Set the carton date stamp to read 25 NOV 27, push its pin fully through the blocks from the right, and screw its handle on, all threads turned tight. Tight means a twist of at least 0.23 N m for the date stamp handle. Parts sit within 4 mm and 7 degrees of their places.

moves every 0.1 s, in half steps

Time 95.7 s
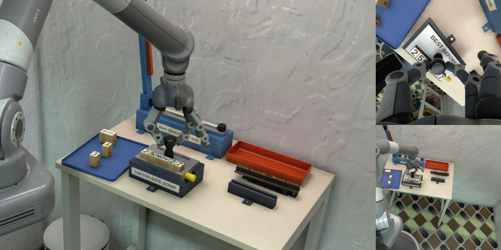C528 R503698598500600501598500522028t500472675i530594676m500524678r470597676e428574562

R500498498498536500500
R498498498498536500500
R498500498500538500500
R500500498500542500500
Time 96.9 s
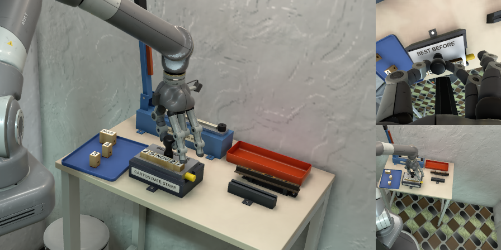C528 R502698598500600500559500420028t500472675i530594676m500524678r470597676e418585572

R498500498500568500500e478534522
R498500498500596500500
R498500498500610500500
R498500498500612500500
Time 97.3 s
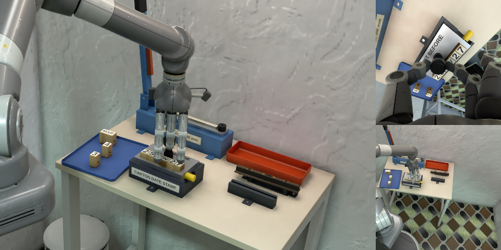C528 R502698597500600500490500401028t500472675i530594676m500524678r470597676e412594577

R498500498500612500500e472560526
R498500500500612500500
R498500500500610500500
R498500500502602500500
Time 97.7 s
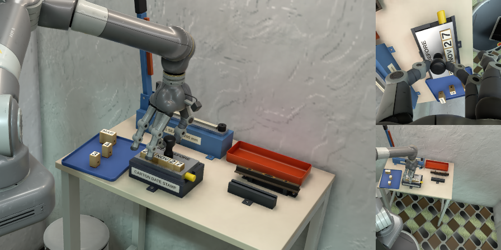C528 R502698597500600500418500442028t500472675i530594676m500524678r470597676e407607582

R498500500502564500500
hold
hold
hold
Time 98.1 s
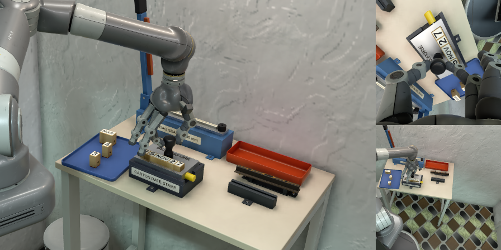C528 R502698597500600500409500459028t500472675i530594676m500524678r470597676e406611584

R500498502500510500500e498514504
R500498502500530500500
R500500502500542500500
R498500500500544500500
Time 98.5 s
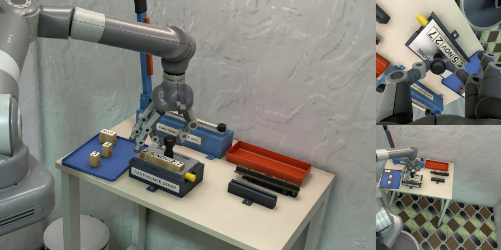C528 R502698598500600500402500481028t500472675i530594676m500524678r470597676e405615585

R498498500500544500500
R498500500500546500500
R500500500500546500500
R500498500500546500500
